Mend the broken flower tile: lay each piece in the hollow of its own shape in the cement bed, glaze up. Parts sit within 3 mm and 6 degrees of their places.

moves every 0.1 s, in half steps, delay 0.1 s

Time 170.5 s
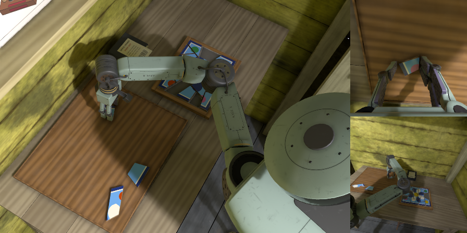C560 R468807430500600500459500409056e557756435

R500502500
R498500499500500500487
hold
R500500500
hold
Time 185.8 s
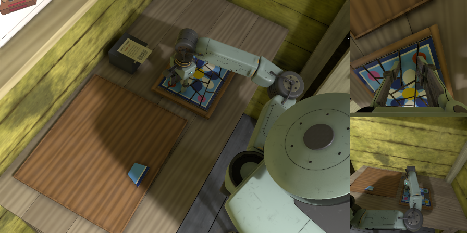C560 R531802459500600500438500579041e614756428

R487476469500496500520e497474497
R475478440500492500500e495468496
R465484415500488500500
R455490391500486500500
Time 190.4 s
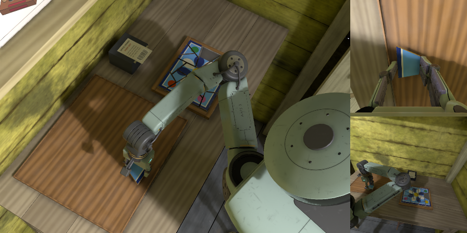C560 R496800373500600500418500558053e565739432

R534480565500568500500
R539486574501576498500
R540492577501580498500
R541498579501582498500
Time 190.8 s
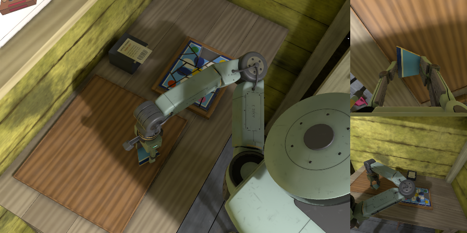C560 R504797388500600500460500592053e583738432

R541500579500582500500e581500485
R539498579500582500500e573518491
R540500577501582498500e565514488
R541500579501584498500
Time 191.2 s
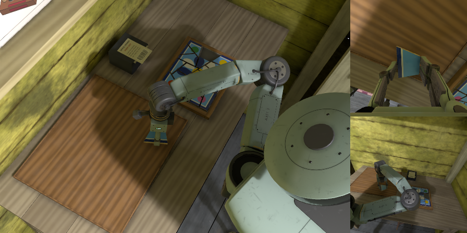C560 R513797405500600499520501598053e600740429

R541500579503582499500
R540500577502580501500
R541500579502582501500e546498478
R539498579500582500500e539520490
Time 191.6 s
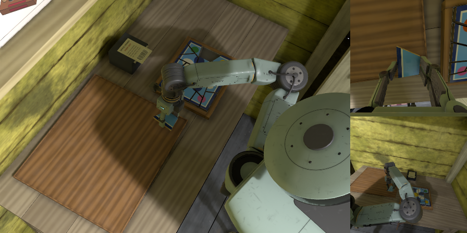C560 R521797423500600500573500568053e612738424

R540500577501580498500e530512489
R540500577501580498500
R540500577503582499500
R539500579502582501500
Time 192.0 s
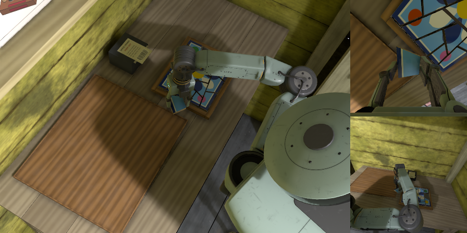C560 R530797439500600499599500514053e618738420

R539498579502582501500e517512494
R541498579500582500500e514524502
R540502577500580500500e507508499
R540500577501582498500e501492496
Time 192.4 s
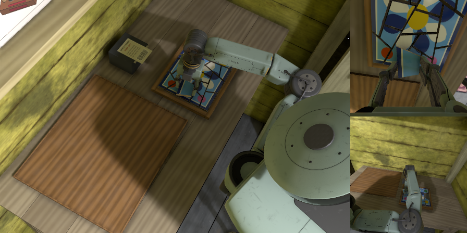C560 R539797456499600499589500454053e621740419

R538498576501580498500
R539500579501582498500
R541500579502582501500
R539500579502582501500
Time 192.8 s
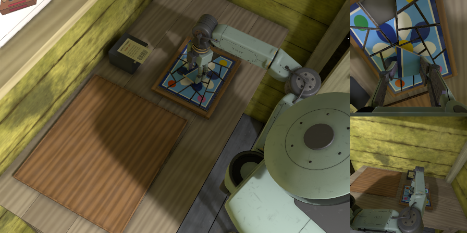C560 R547797473500600499547499412053e620738419

R539500579503582499500
R538500576501580498500
R539500574501578498500
R536504571503576499500
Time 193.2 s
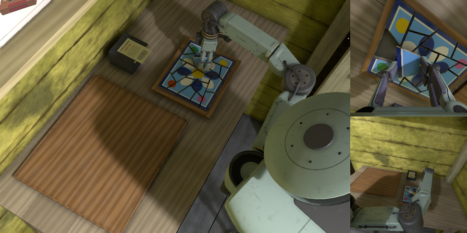C560 R556797490500600499488499401053e615738422

R529508557503560499500
R520510541502542501500
R511510526502526501500
R507512516501516498500
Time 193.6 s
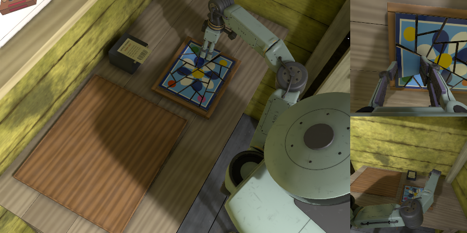C560 R561799499499600500455500411053e612739424

R503512508501508498500
R501510503
R500506500
R500504500
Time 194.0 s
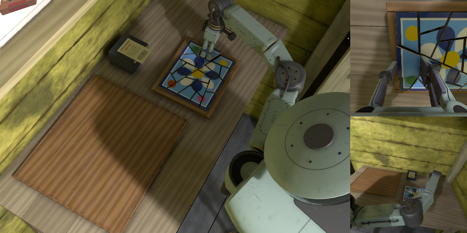C560 R561801500500600500452500412053e611740425

R498504499
hold
hold
hold
R501506498
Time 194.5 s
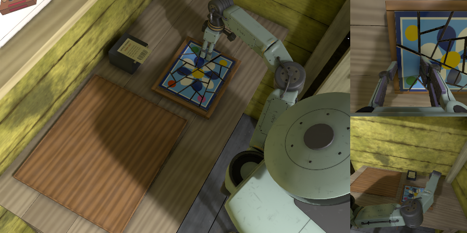C560 R561801500500600500452500412053e611740425

R503512499
R502512501
R500506500
R500502500500502500500
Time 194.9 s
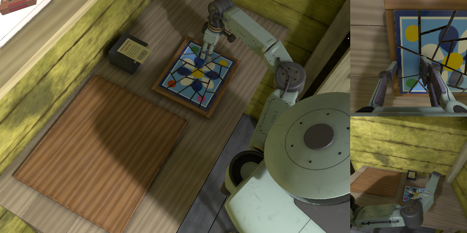C560 R561804500500600500452500412053e612741425

hold
hold
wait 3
R500500500500500500510
R500500500500500500504
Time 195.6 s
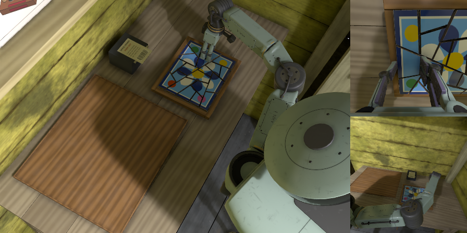C560 R562804500500600500451500413053e612741425

hold
hold
hold
hold
R500484500
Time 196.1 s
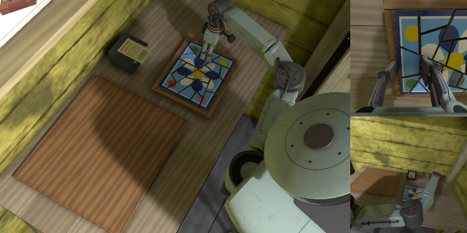C560 R562804500500600500451500413057e612741425

R500466500
R499440493
R501420481500500500540
R504410454500500500540e521458470
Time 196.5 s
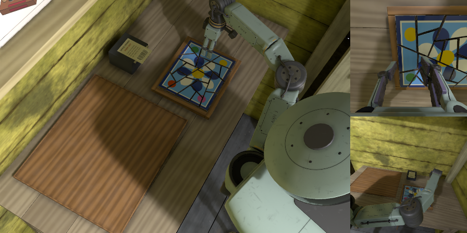C560 R561792499500600500451500413057e611735423

R506416427499500502540e545476462
R507444423500500500540e553504470
R508470432498500499540e549512475
R505490450498500499540
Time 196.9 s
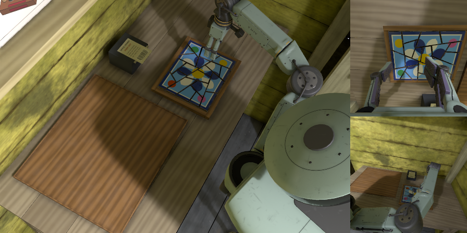C560 R563779484500600501451501413085e621733416

R503498465498500499535
R501502477e513508494
R501502487e511516500
R500500494
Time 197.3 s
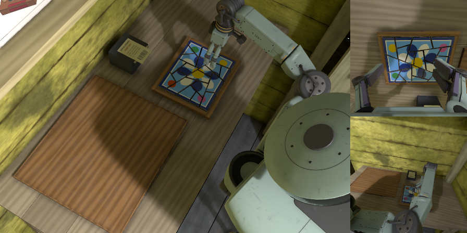C560 R563779478500600501451501413120e625734414

hold
hold
hold
hold
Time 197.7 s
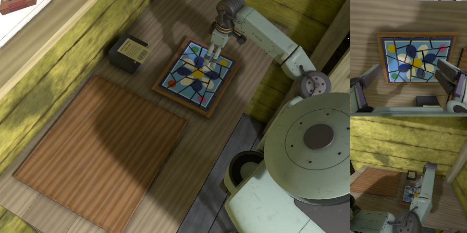C560 R563779478500600500451500413120e625734414

hold
hold
hold
hold
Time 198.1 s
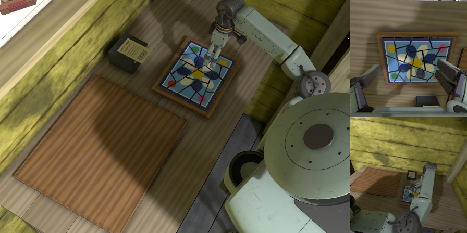C560 R563779478500600500451500413120e625734414

hold
